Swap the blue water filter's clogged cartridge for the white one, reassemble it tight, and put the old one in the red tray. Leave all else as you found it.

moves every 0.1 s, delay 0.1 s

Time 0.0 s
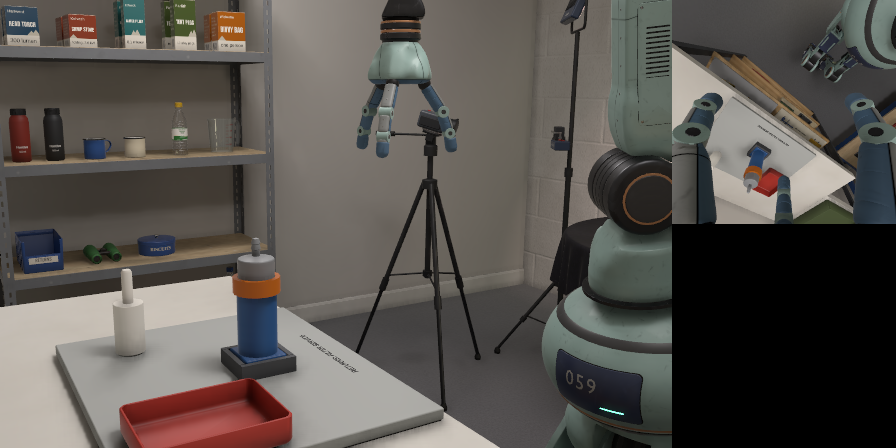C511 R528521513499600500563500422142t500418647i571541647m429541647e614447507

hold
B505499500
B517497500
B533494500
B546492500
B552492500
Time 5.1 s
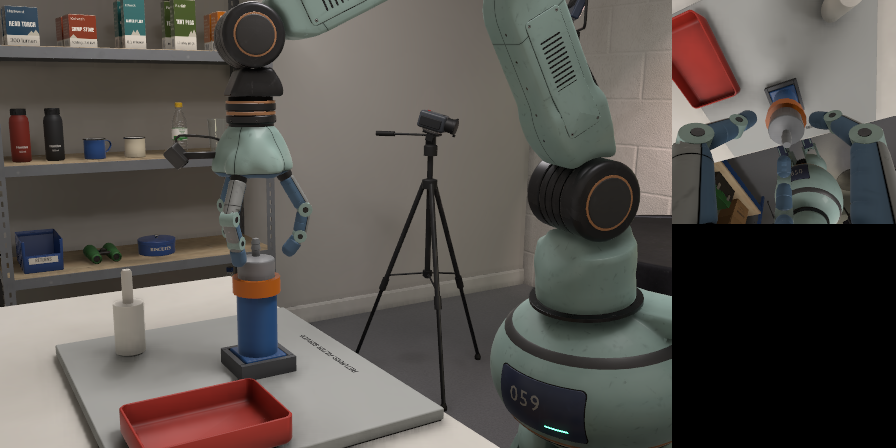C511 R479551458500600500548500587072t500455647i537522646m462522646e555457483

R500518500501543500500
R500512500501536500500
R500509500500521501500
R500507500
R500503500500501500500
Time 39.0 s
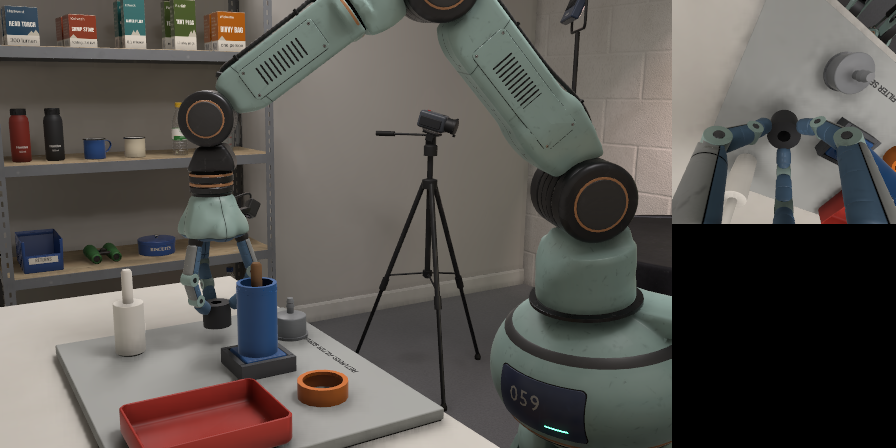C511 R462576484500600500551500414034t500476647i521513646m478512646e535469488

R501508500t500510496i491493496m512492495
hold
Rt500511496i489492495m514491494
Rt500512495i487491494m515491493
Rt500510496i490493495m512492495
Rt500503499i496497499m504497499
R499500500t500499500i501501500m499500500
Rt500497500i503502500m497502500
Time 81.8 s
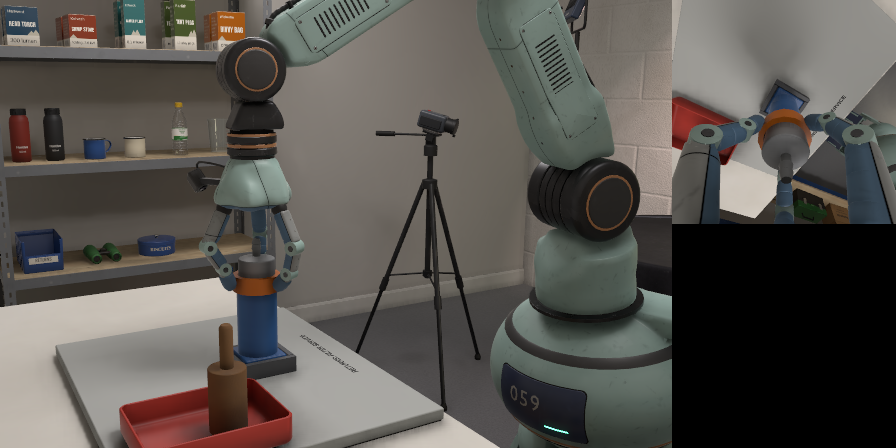C511 R479558459500600500587500549052t500467646i530517646m470518646e553458482

R500501500500491500500t500497500i503501500m498502500
R501501500500480500500t500495500i504502500m497503500
R501500500499467500500t500493500i506503500m495503500
R501499500499456500500t500492500m496502500
R500499500500450500500t500496500
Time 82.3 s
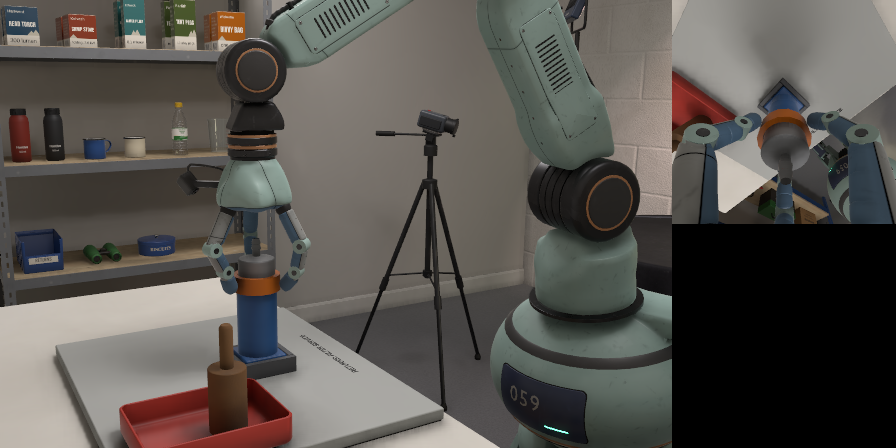C511 R479558459500600500562500579065t500460646i535520646m465521646e553458483

R500499500500447500500
R500499500500446499500
R500500500500446499500
R500500500499446500500
R500500500499446500500
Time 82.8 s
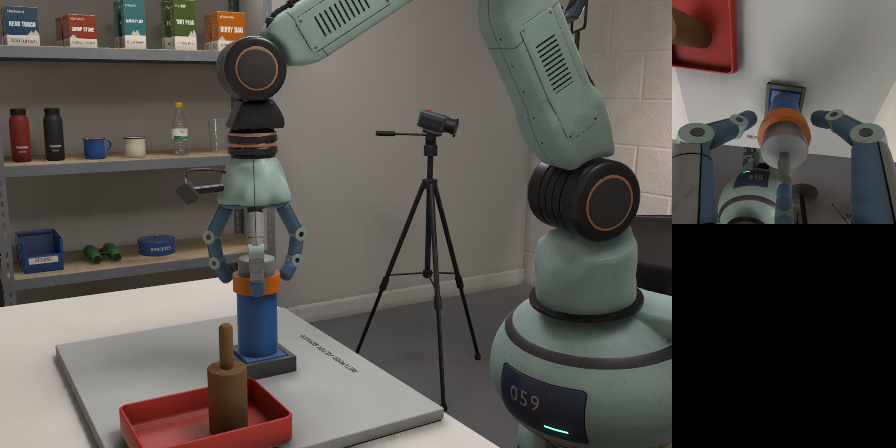C511 R479558459500600500478500598069t500457646i537521646m463522646e553458482

R500500500500446500500
R500500500500446500500
R500500500500446499500
R500500500500447499500
R500500500499446500500
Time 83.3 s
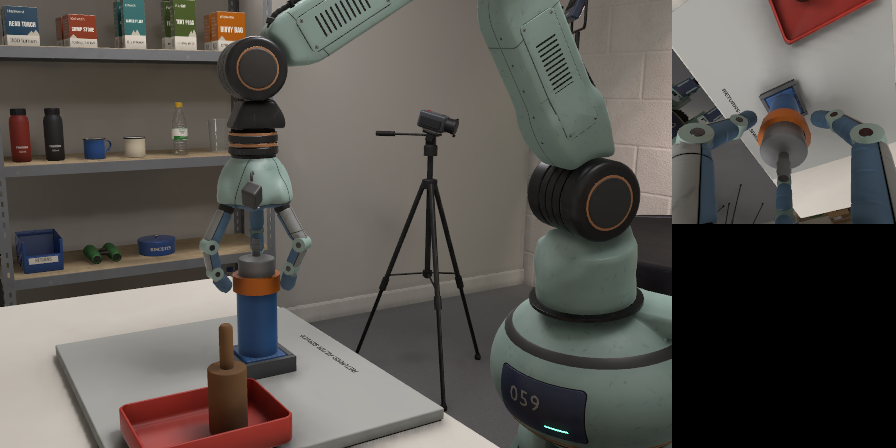C511 R479558459500600500406500534069t500457646i537521646m463522646e553458483

R500500500499446500500
R500500500500447500500
R500500500500446500500
R500500500500446499500
R500500500500446499500
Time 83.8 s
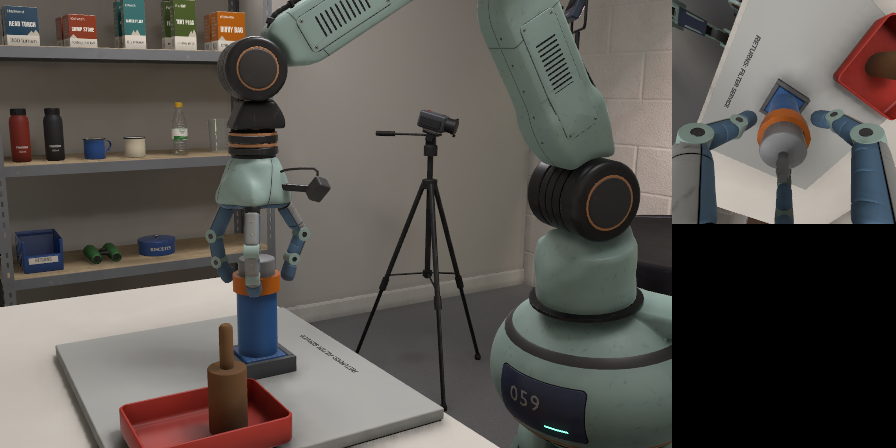C511 R479558459500600500427500431069t500457646i537521646m463522646e553458483

R500500500500446500500
R500500500499446500500
R500500500499446500500
R500500500500446500500
R500500500500446500500
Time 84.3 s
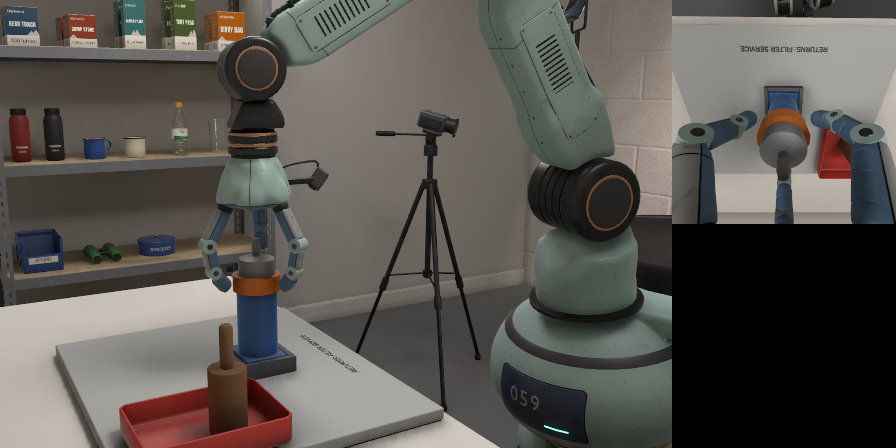C511 R479558459500600500510500400069t500457646i537521646m463522646e553458483

R500500500500445500500
R500500500500446500500
R500500500500447500500
R500500500500448500500
R500500500499453500500
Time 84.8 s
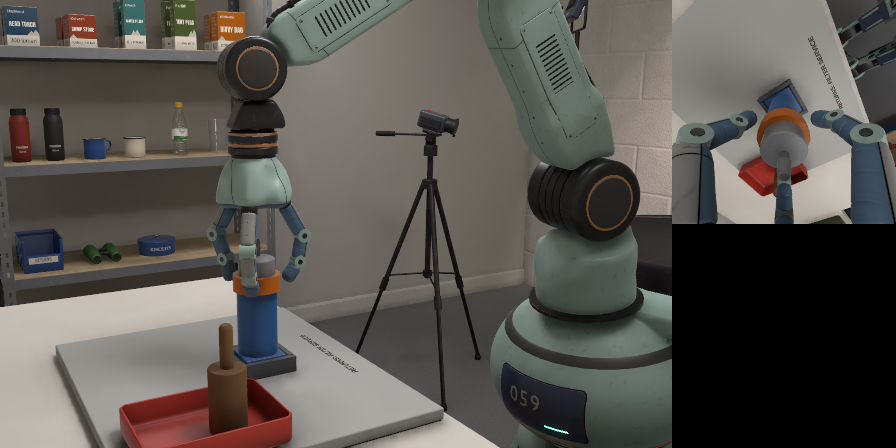C511 R479558459500600500593500464069t500457646i537521646m463522646e553458483

R500500500499461499500
R500500500500477500500
hold
R500500500500499500500
hold
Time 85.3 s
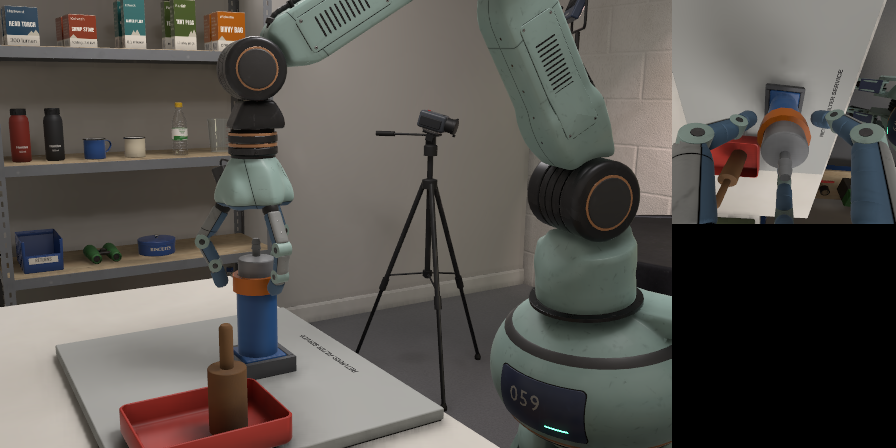C511 R479558459500600500600500510069t500457646i537521646m463522646e553458483

R500500500
Rt500504500i496498500m504497500
hold
Rt500504500
Rt500504500i496498500m504498500
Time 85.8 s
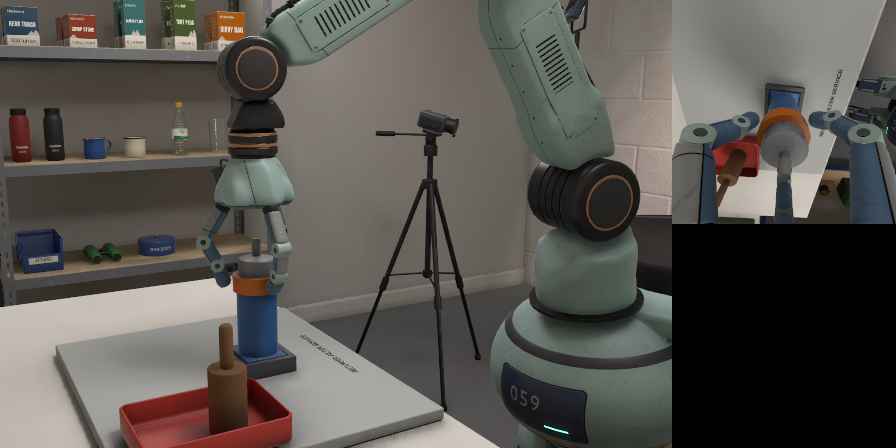C511 R479558459500600500600500510063t500461646i534520646m466519646e553458483

Rt500504500i496498500m504498500
Rt500504500i496498500m504498500
Rt500499500i501500500m504498500
Rt500510498i487492496m513492496
Rt500521493i473484488m526485488
Rt500531487i463479479m536479479
R500500500500503500500
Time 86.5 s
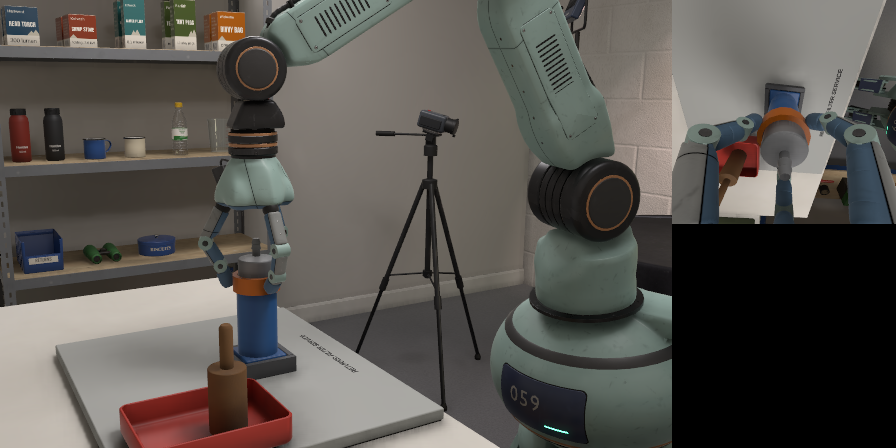C511 R479558459500600500600500510054t500465646i531517646m471517646e553458483

R500500500500516500500m535480480
R500499500500531500500t500528488
R500499500500543500500
R500500500501550500500
R500500500501554500500
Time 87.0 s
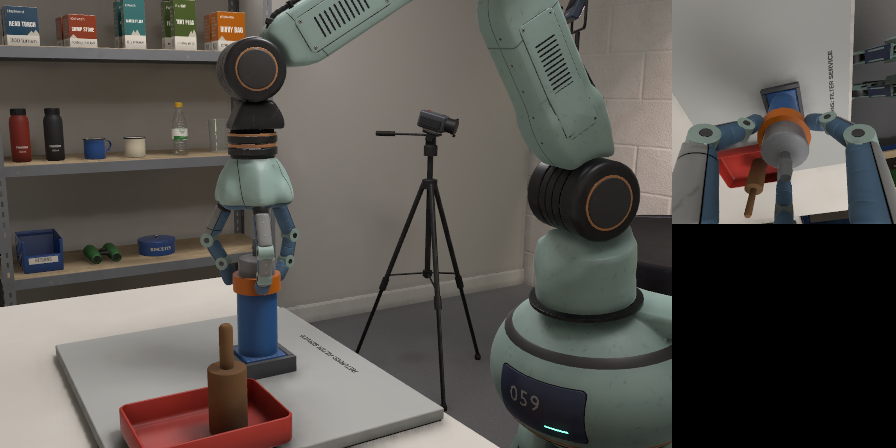C511 R479558459500600500592500460052t500466646i530517646m471517646e553458483

R500500500501555500500
R501500501500554500500
R501500501500554500500
R500500500501555500500
R500500500501555500500
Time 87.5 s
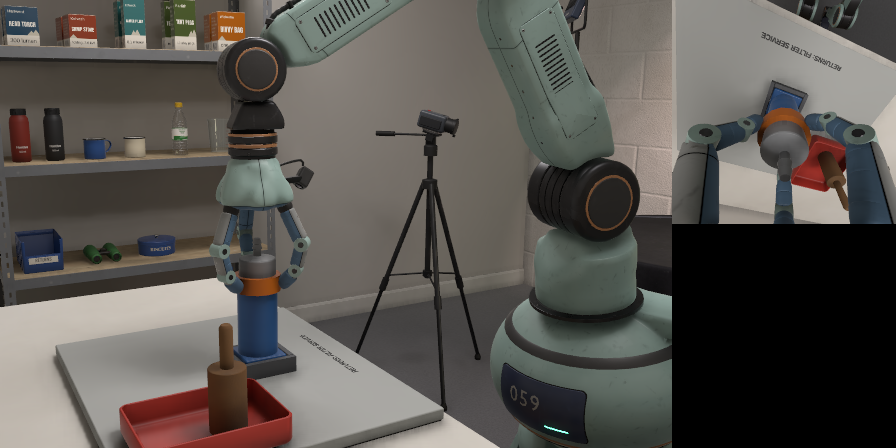C511 R479558459500600499514499401052t500466646i530517646m471517646e553458483

R500500500501555500500
R501500500500555500500
R501500500500554500500
R501500500501555500500
R500500500501554500500
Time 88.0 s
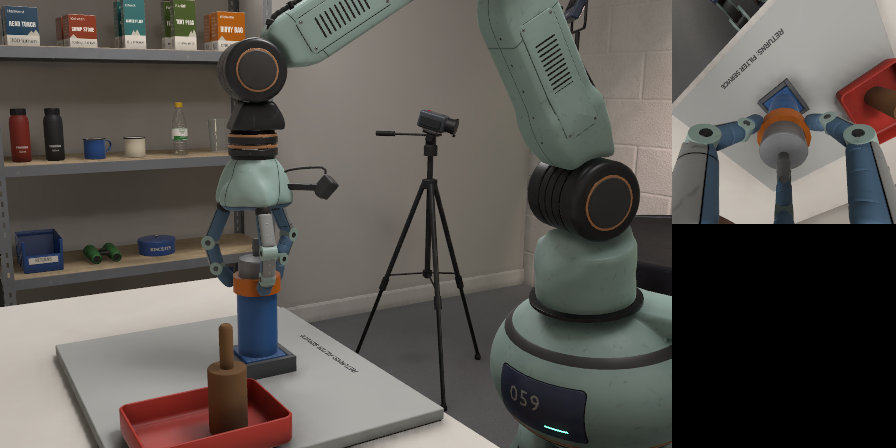C511 R479558459500600500423499436052t500466646i530517646m471517646e553458483

R500500500500555500500
R501500500500555500500
R501500500500555500500
R500500500500555500500
R500500500500555500500
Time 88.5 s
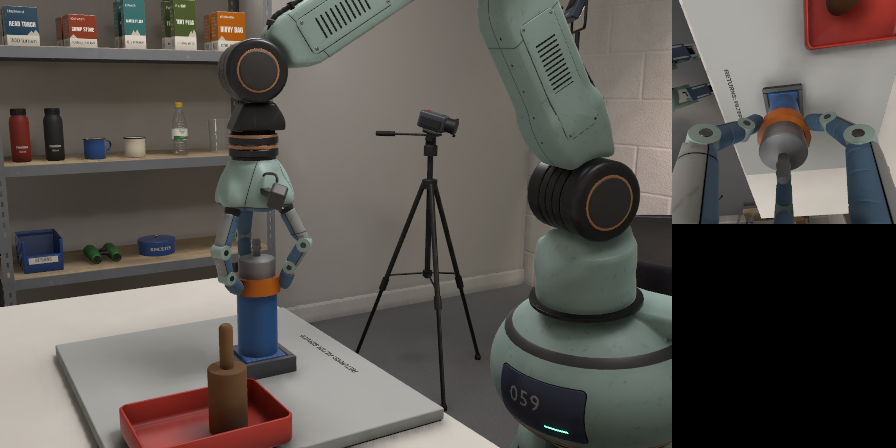C511 R479558459499600500403499522052t500466646i530517646m471517646e553458483

R500500500500555499500
R500500500500554500500
R500500500500554500500
R501500500500555500500
R500500500500555500500
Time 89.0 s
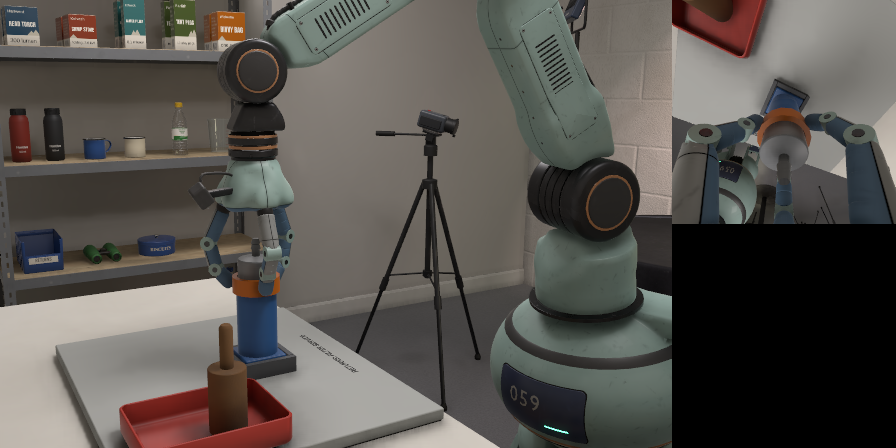C511 R479558459500600500468500595052t500466646i530517646m471517646e553458483

R500500500501555500500
R500500500501555500500
R500500500500554500500
R500500500500548500500
R500499500500540500500
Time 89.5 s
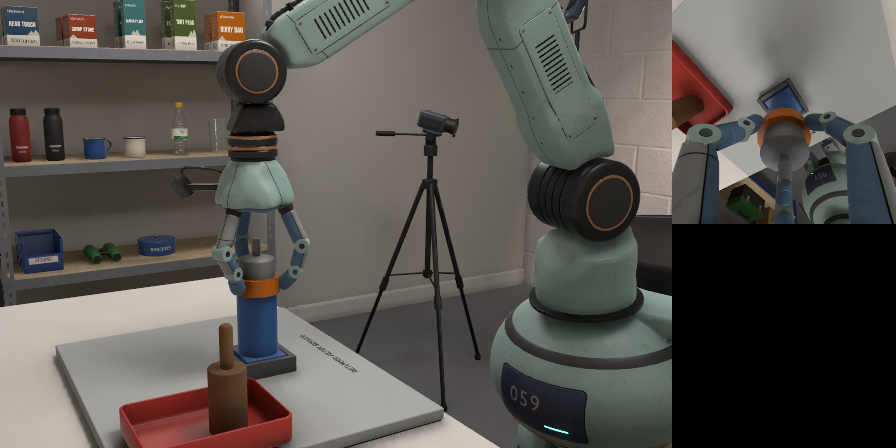C511 R479559459500600500563500578052t500466646i530517646m471517646e553458482

R500499500500523500500i464481480
R500499500500508500500
hold
hold
hold
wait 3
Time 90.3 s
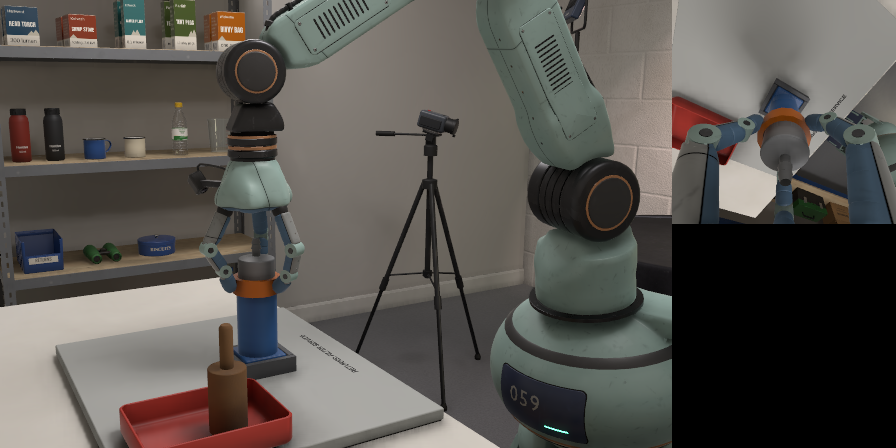C511 R479559459500600500587500549052t500466646i530518646m471517646e553458482

hold
R501498500500499500500t500515496i480489493m520490493
R501498500500498500500t500499500i499500500m501500500
R500499500500496500500t500498500i502501500m498501500
R500500500500492500500t500496500i503502500m497502500
R500500500500481500500t500494500i505502500m494503500
R500500500500468500500t500494500i505502500m494504500
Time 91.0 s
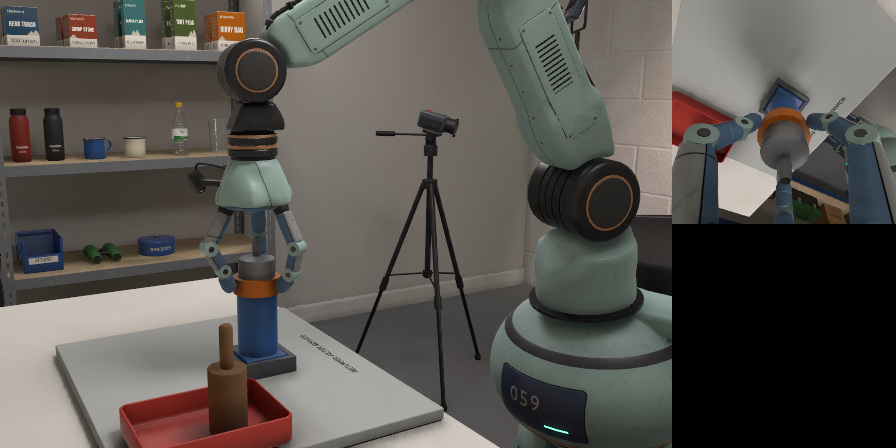C511 R479558459500600500582500558059t500462646i533519646m468518646e553458483

R500500500500458500500t500496500m496503500
R500500500500451500500
R500500500499448500500
R500500501499447499500
R500500501500448500500
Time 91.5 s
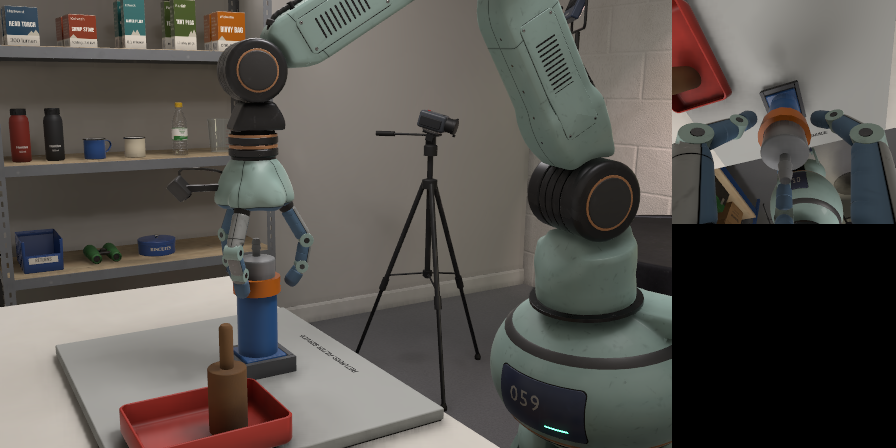C511 R479558459500600500520500598069t500457646i537521646m463521646e553458483

R500500500500447500500
R500500499500448500500t500500501
R500500500499449499500
R500500500499454499500
R500500500500462500500
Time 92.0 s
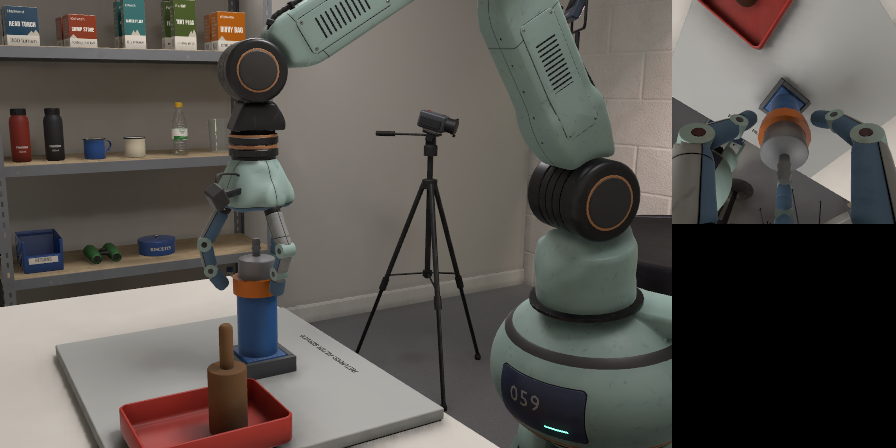C511 R479558459500600500425500566069t500457647i537521646m463521646e553458483

R500500500500477500500
hold
hold
hold
hold
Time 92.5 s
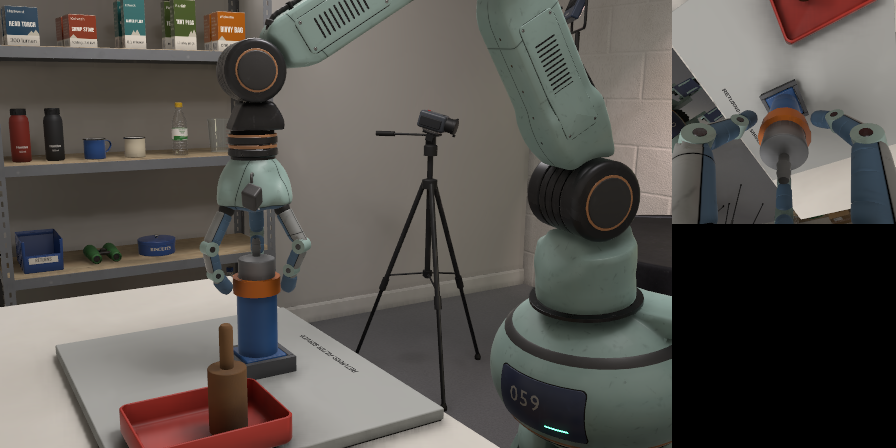C511 R479558459500600500410500543069t500457647i537521646m463521646e553458483

hold
R500501500
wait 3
Rt500505500i496498500m504497500
hold
Rt500505500m504497500
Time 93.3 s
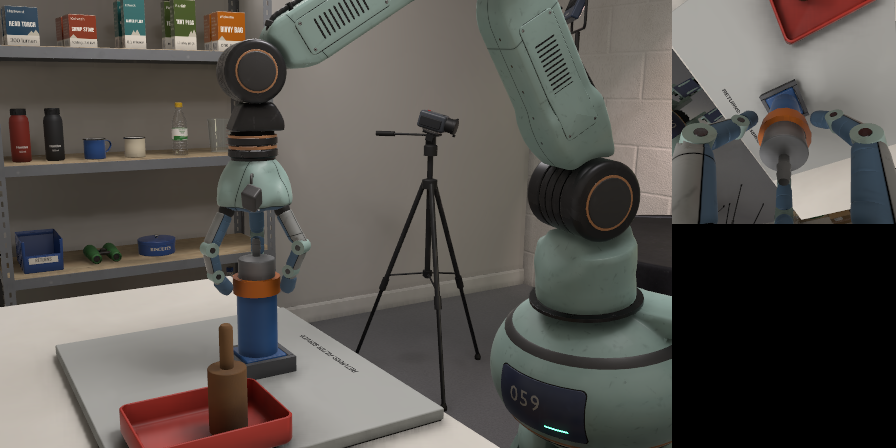C511 R479558459500600500410500543066t500460647i536520646m465520647e553458482

Rt500506500i496498500m504498500
Rt500506500i496498500m504498500
Rt500502500i496498500m504498500
Rt500502499i499499500m501499500
Rt500513496i485491496m515491495
Rt500525490i472483487m528484486
Rt500532485i463479479m537479478
R500500500500508500500t500531486m536479479
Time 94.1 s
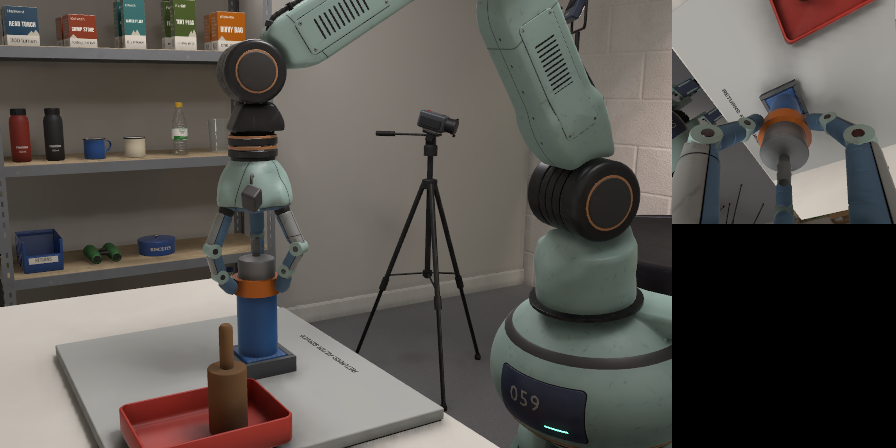C511 R479559459500600500410500543053t500467646i530518646m471517646e553458482

R500499500500522500500i465479480
R500499500501536500500
R500500500501546500500
R500500500500550501500
R500499501500551501500i464480480m534477480
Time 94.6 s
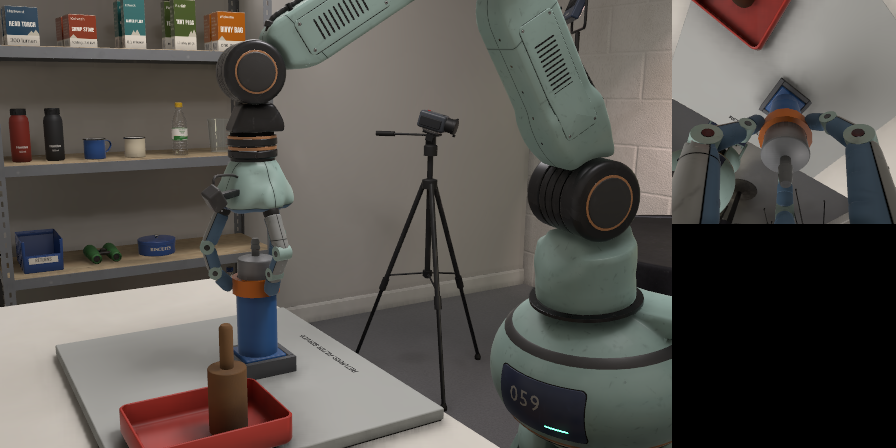C511 R479559459500600500447500585052t500467646i531517646m471518646e553458482

R500499501501552500500
R500500500501551500500
R500500500500548500500
R501499501500543500500
R500499501501530500500i462482479m532475480
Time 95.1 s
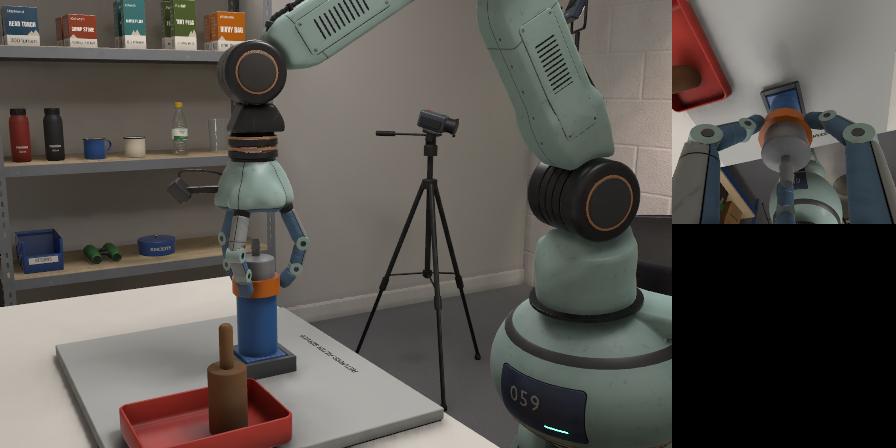C511 R479559459500600499535501593052t500467646i532515646m473520646e553458483

R500500500501515500500i460487479m529472480
Ri458490479m527469480
R500499501i457491479m526468480
Ri457492479m525467480
Rt500516495i476493492m516482492
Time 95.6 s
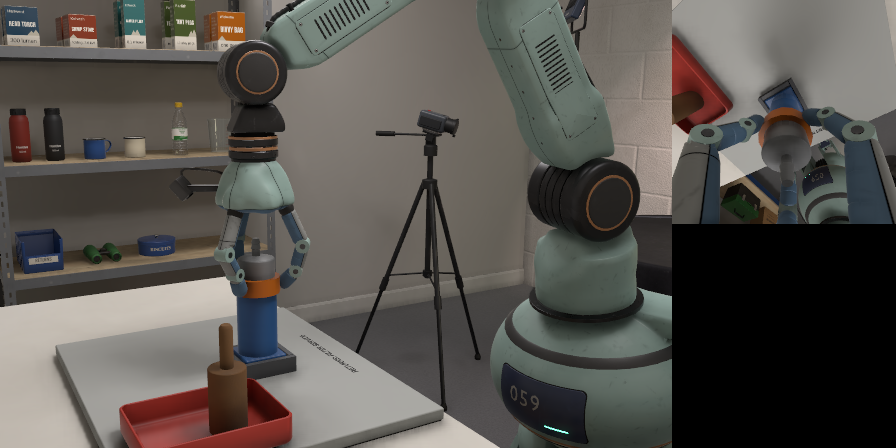C511 R479559459500600500552500585052t500467646i534512646m475522646e553458482

R500498501t500501500i500499500m501500500
Rt500498500i502500500m499501500
R500498501t500496500i503502500m497502500
R500498500t500490500i507507500m489503500
R500498500t500476500i517516500m475509500
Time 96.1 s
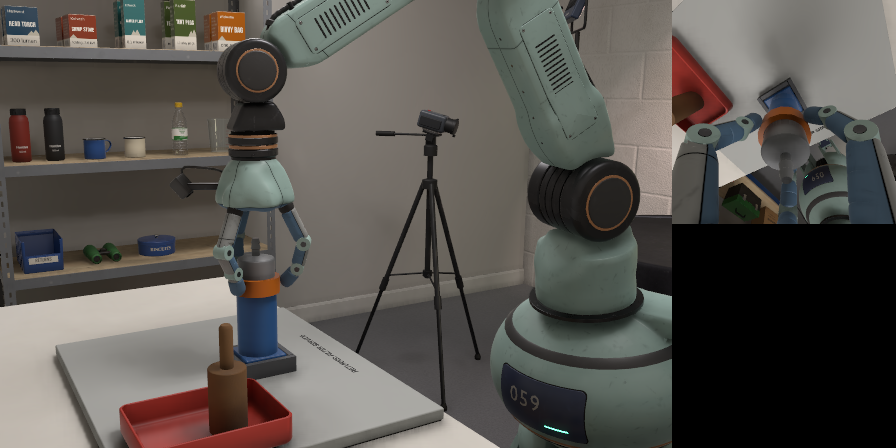C511 R479558459500600500553500585059t500463646i537513646m473524646e553458483

R500492500i513514500m478506500
R500480500t500487500i508510500m485503500
R500466500t500497500
R499455500t500501500i500502500m498499500
R505452502
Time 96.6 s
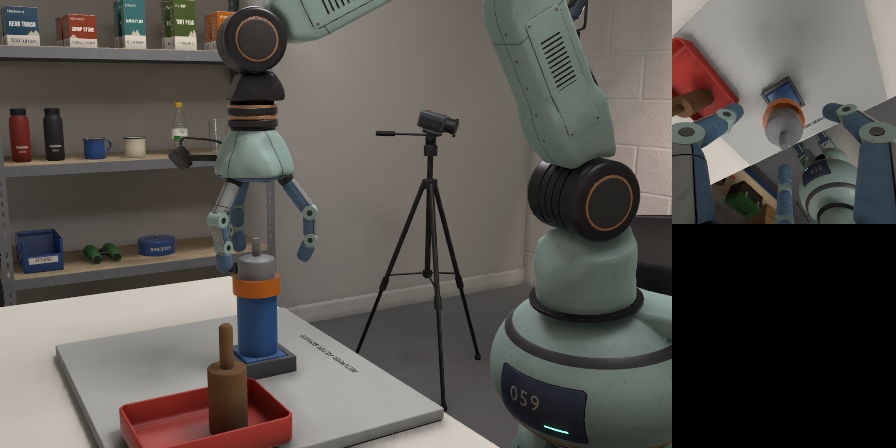C511 R479544459500600500554500584100t500441647i550528647m450530647e557456484

R515455506
R527465511
R538480515
R540492516
R533498513
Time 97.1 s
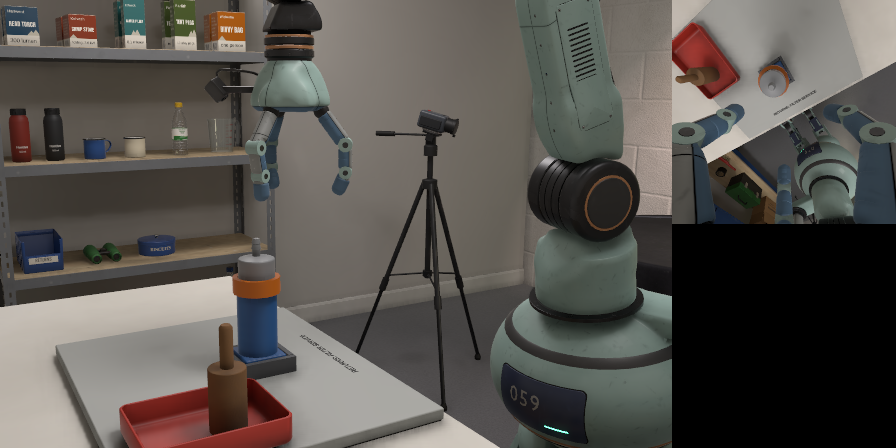C511 R492529464499600500553500585100t500442647i550528647m450529646e571450489

R522500508
R509500504
hold
hold
hold
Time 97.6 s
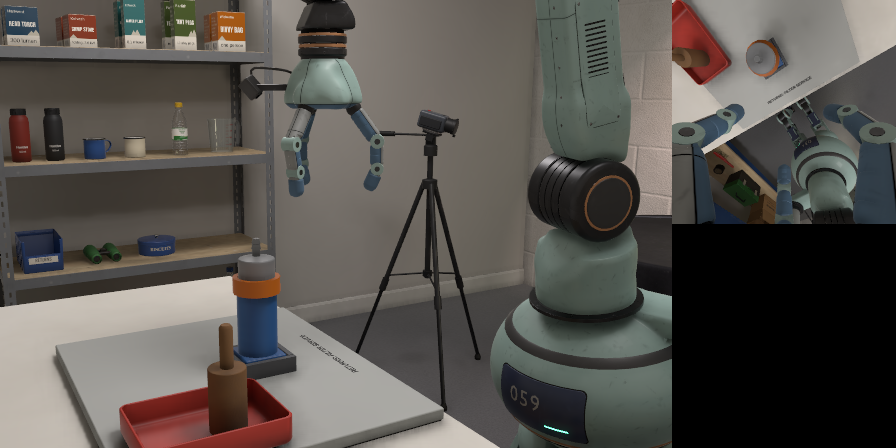C511 R500529467500600500553500584100t500442647i550528647m450529646e581448492

hold
hold
hold
hold
hold
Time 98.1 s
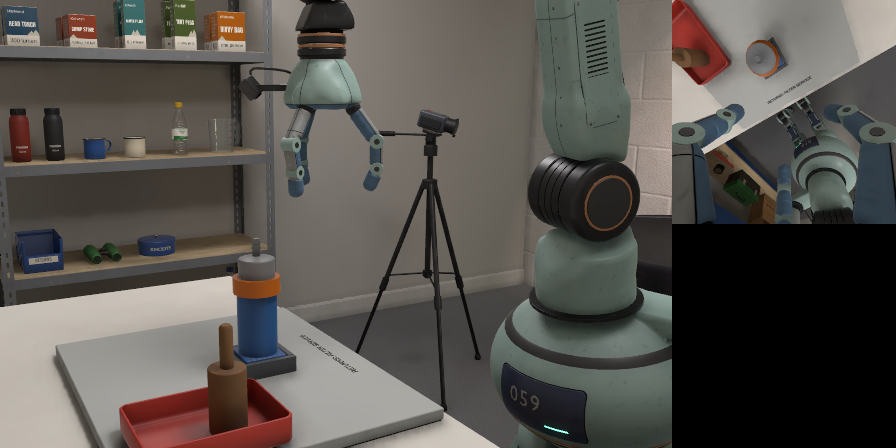C511 R500529467500600500553500585100t500442647i550528647m450529646e580448492

hold
hold
hold
hold
hold
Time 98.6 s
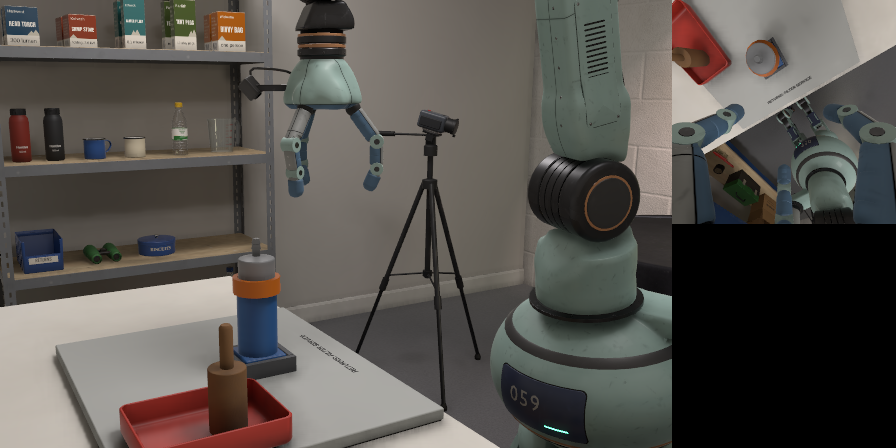C511 R500529467500600500553500585100t500442647i550528647m450529646e580448492

done
